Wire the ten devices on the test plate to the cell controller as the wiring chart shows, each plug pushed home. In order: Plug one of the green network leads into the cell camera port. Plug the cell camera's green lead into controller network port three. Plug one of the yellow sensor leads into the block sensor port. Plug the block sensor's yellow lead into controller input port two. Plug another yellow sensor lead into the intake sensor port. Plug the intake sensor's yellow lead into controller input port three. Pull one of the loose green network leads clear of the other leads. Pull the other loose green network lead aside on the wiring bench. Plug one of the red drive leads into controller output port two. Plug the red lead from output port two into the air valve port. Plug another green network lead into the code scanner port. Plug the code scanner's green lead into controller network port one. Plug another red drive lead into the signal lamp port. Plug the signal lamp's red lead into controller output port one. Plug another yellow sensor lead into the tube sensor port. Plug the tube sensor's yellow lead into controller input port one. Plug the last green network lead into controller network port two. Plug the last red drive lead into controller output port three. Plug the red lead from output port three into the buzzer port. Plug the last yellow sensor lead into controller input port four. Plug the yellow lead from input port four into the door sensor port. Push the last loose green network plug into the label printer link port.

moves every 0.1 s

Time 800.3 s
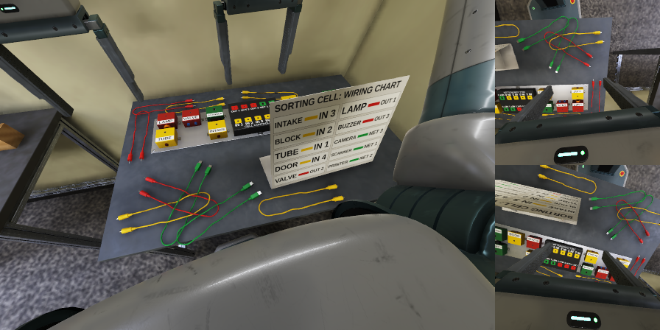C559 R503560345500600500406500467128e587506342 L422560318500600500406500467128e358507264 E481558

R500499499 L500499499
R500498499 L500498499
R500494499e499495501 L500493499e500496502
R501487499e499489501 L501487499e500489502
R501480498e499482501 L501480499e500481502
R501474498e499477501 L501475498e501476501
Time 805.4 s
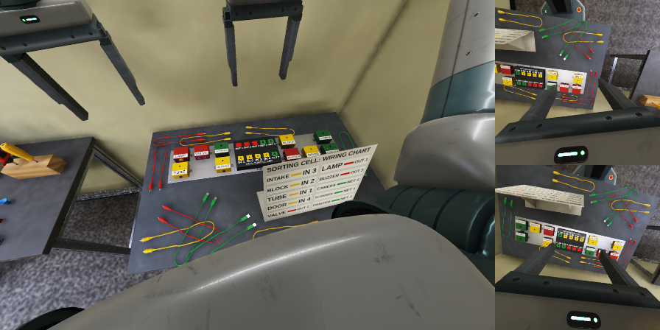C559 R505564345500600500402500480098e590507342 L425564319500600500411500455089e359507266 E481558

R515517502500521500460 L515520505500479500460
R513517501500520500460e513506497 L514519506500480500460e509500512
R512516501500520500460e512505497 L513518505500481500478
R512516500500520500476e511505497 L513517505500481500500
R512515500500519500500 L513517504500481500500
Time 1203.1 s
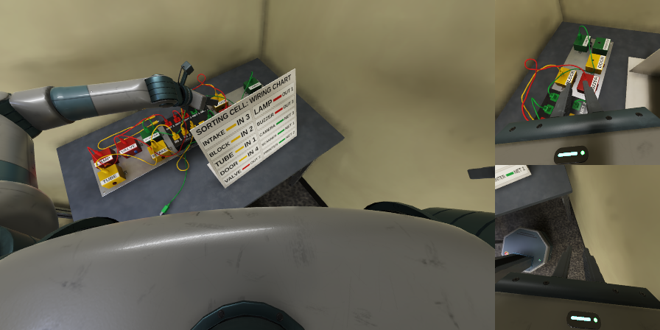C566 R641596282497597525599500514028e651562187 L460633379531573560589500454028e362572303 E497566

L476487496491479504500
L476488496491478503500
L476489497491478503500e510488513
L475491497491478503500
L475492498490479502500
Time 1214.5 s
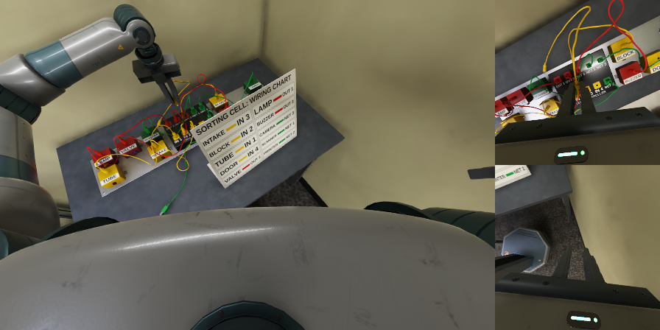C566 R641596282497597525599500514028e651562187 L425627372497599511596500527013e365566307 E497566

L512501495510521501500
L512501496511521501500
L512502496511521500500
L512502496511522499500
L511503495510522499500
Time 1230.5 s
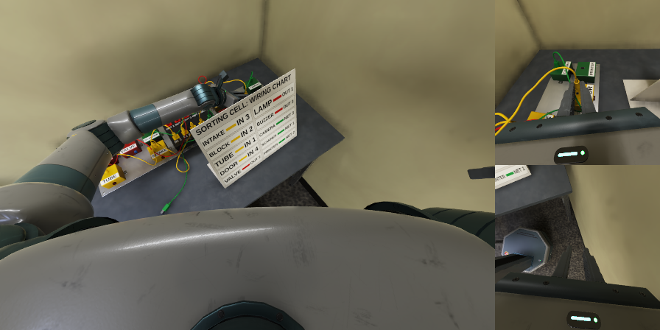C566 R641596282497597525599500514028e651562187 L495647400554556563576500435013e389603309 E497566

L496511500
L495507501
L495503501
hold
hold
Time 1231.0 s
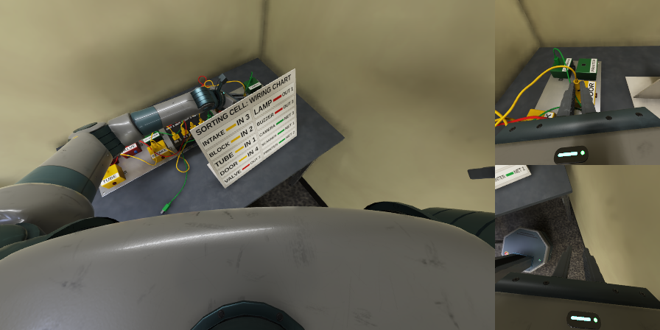C566 R641596282497597525599500514028e651562187 L493650401554556563576500435013e389604308 E497566

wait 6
L499501499
L499504499
L499507499
L500508499
L499508500
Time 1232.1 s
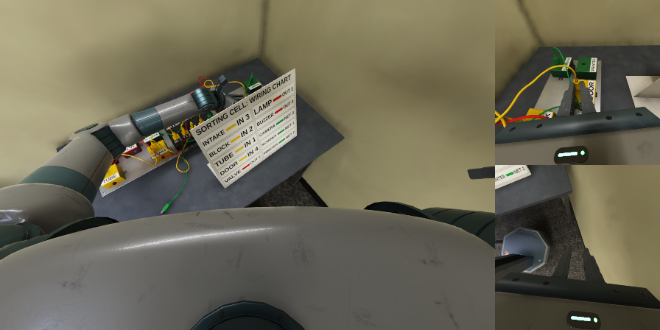C566 R641596282497597525599500514028e651562187 L493651401554556563576500435013e389605308 E497566

L499509500
L499509500
L499510499
L499511499
L498511499
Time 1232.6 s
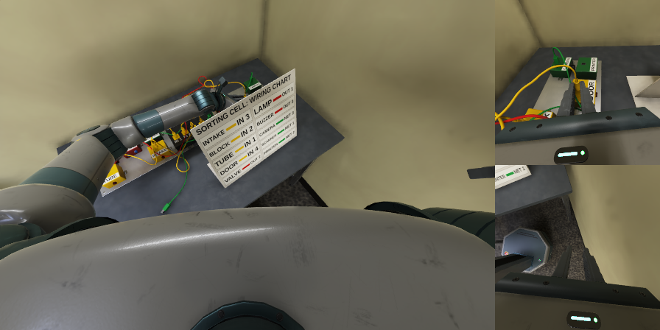C566 R641596282497597525599500514028e651562188 L494652401554555564576500435013e390606307 E497566

L498511499
hold
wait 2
L498503499
L498499499498499501515
L498498499
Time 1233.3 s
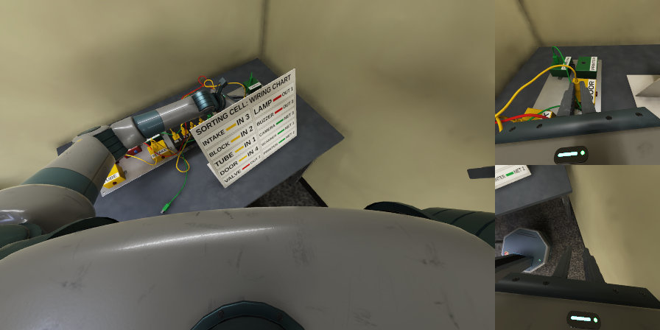C566 R641596282497597525599500514028e651562187 L493653401554555563576500435022e390606307 E497566

L499497499499500501500
hold
L499495497
L494486493
L489475487
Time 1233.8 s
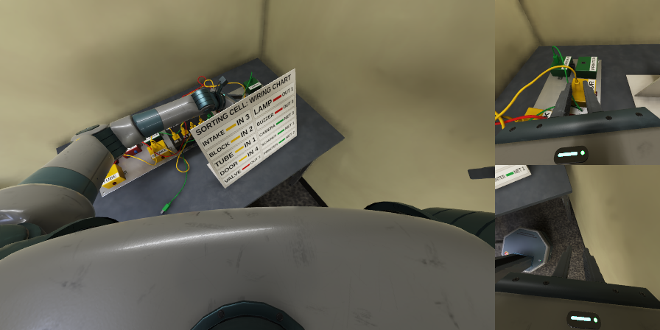C566 R640596282497597525599500514028e651562187 L493651400554556563576500435028e389605307 E497566

L481462480499500501500e474481496
L477454473498500502500e469473497
L472452468494499505500e466464499
L469455464491499507500e468459501
L466459461489499509500e470457501
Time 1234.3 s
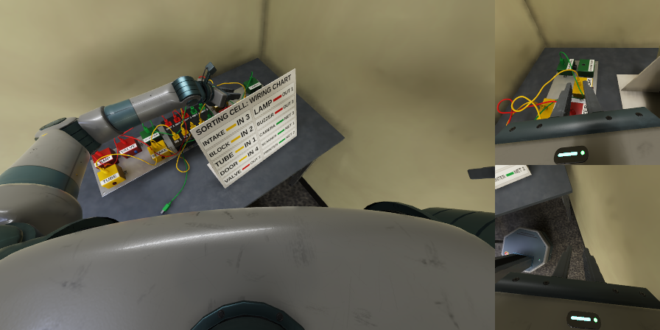C566 R641596282497597525599500514028e651562187 L483634389550562561577500436028e376594305 E497566

L463463458488499510500e470457498
L460467455488498510500e471458495
L458471453487498510500
L456475452487498510500
L455477451487499510500
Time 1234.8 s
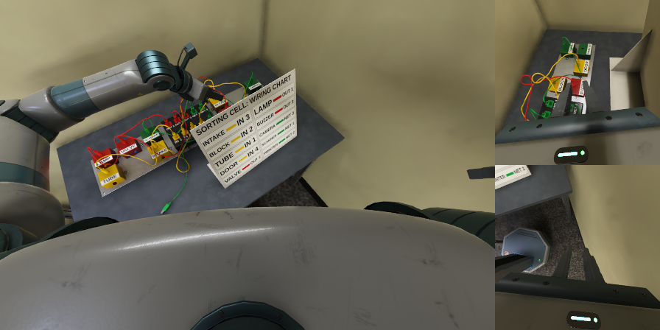C566 R641596282497597525599500514028e651562187 L467620371539577550579501438028e364577303 E497566

L454479450487499510500
L454480450486499510500
L454481449486498510500
L454481449486498510500e478467481
L454481449486498510500
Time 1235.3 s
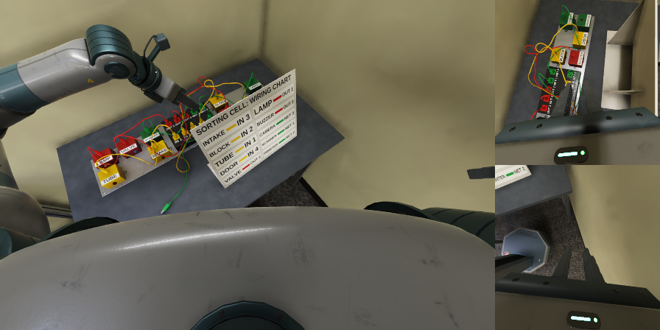C566 R641596282497597525599500514028e651562187 L448612350526590535580500440028e353564294 E497566

L454480449486499510500
L454480449486499510500
L455481450487499509500
L460483457491499507500
L468487465494499504500
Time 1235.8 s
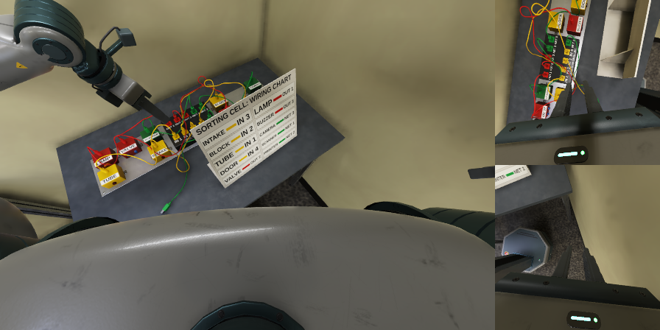C566 R641596282497597525599500514028e651562187 L429604330513597519581501442028e344554283 E497566

L480491477
L490496488
hold
hold
hold
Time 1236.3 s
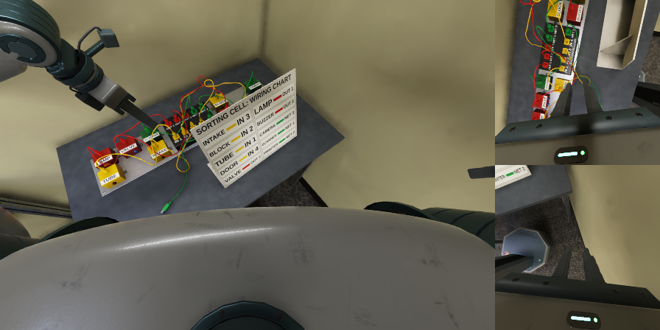C566 R641596282497597525599500514028e651562187 L424602324512598517581500442028e341552277 E497566

hold
hold
R499496499e500496500 L499497499e500495500
R500490499e500490500 L499490499e500489500
R500481499e500481500 L499481499e500481500
R500474499e500475500 L500474499e500475500
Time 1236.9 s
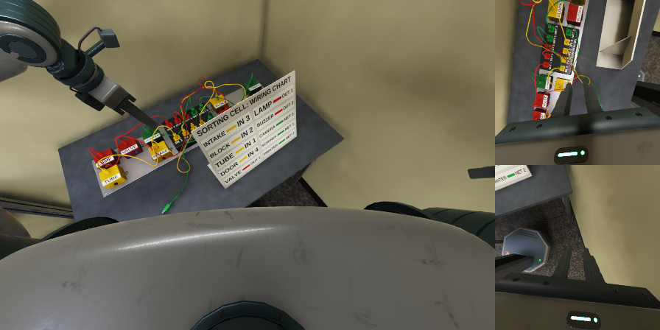C566 R641596282497597525599500514028e651562187 L424602324511598516581500442028e341552277 E497566

R499471498e500472501 L500471499e500472500
R499474499e500473500 L500474499e500473500
R499481499e500480500 L499481499e500481500
hold
hold
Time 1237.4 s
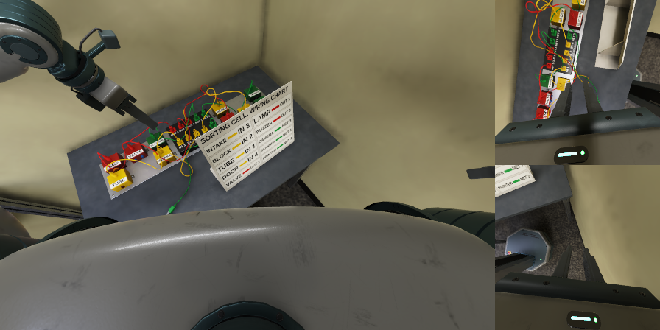C566 R641597282497597525599500514028e651562187 L424602324511598517581500442028e341552277 E497566

hold
hold
B500500502
B500500507
B500500516
B500500525
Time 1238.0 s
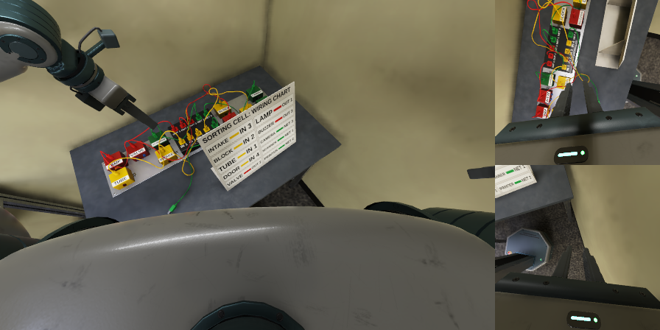C566 R641596282497597525599500514028e651562187 L424602324511598517581500442028e341552277 E497566

B501500534
B501501542
B501501550
B501501557
B501500563
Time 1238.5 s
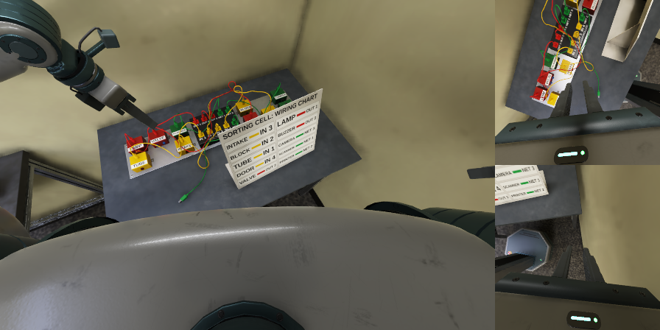C566 R641596282497597525599500514028e651562187 L424602324511598517581500442028e341552277 E497566

B500500568
B501501573
B501501577
R499499499 B501501580
B501501581
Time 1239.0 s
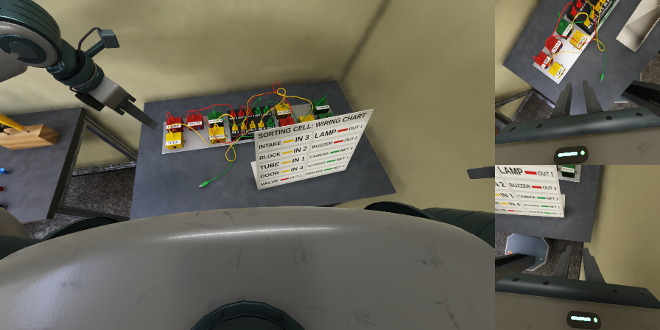C566 R641596282497597525599500514028e651562187 L424602324511598517581500442028e341552277 E497566

B501501582
B501501581
B501501580
B501500577
B501500574
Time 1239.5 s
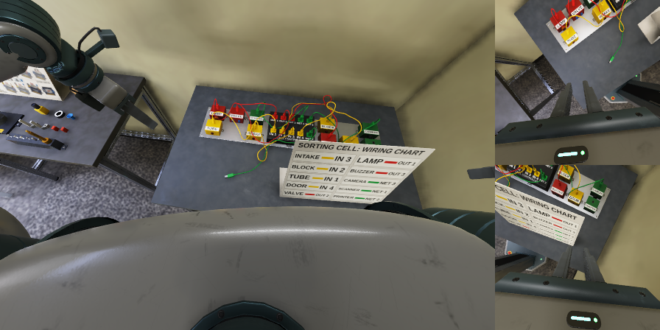C566 R641596282497597525599500514028e651562187 L424602324512598517581500442028e341552277 E497566

B501501570
B501501564
B501501558
B501500551
B500500543
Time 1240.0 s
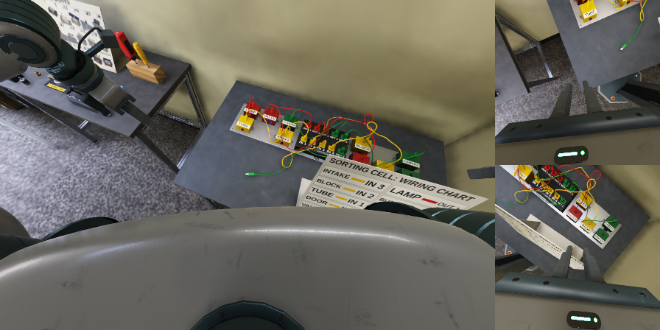C566 R641596282497597525599500514028e651562187 L424602324512598517581500442028e341552277 E497566

B500500535
B500501527
B501500518
B500500508
hold
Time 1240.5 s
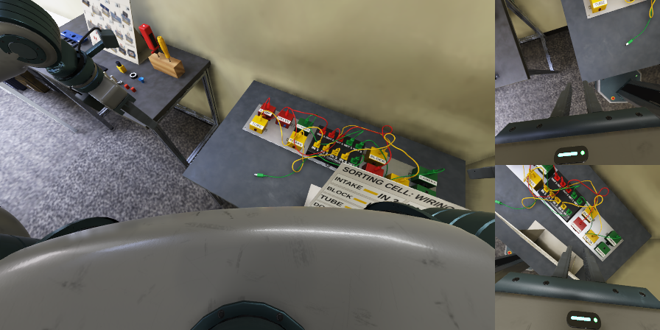C566 R641596282497597525599500514028e651562187 L424602324512598517581500442028e341552277 E497566

hold
L500499498
hold
hold
R497502507498504500504
